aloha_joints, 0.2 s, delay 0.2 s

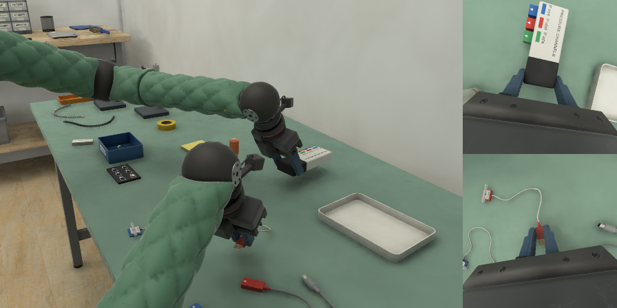R joints 46 10 -61 102 -136 82 7, 691 239 44, 21 46 -86, 91 -42 0, 17. L joints 40 61 -45 105 -141 87 -103, 790 534 56, 36 35 -87, 70 -72 0, 57. Torso joints 672. Camera 716 -424 500, -6 91 -40, 100 7 0
[0.692, 1.068, -0.778, 1.830, -2.466, 1.527, -1.795, 0.52, 0.807, 0.168, -1.072, 1.786, -2.371, 1.436, 0.125, 0.15, 0.672]

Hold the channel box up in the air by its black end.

[0.669, 1.144, -0.775, 2.057, -2.415, 1.570, -1.778, 0.43, 0.924, 0.104, -1.039, 1.576, -2.245, 1.404, -0.047, 0.00, 0.672]
